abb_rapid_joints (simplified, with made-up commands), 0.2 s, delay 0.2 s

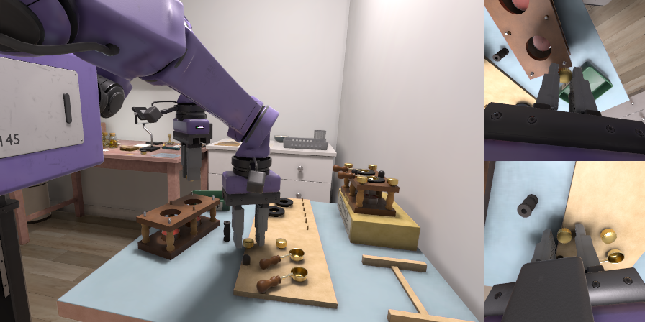R joints 105 6 63 81 -47 -82 -19, 496 33 28, 0 -1 -100, 94 35 -1, 31. L joints 157 29 33 134 -32 -60 116, 351 146 114, 0 0 -100, -64 77 0, 18. Torso joints 673. Base. Camera 535 -414 263, -12 97 -20, 99 13 2
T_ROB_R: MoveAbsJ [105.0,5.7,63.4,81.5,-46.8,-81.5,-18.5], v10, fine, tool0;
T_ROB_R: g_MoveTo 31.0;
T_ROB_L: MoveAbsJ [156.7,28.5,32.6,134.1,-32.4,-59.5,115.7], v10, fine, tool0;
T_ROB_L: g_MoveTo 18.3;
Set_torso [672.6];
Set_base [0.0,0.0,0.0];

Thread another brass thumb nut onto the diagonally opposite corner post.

T_ROB_R: MoveAbsJ [104.4,5.7,63.5,81.4,-47.5,-81.3,-18.4], v20, fine, tool0;
T_ROB_R: g_MoveTo 9.0;
T_ROB_L: MoveAbsJ [156.6,28.5,32.6,134.1,-32.5,-59.4,115.7], v10, fine, tool0;
T_ROB_L: g_MoveTo 9.2;
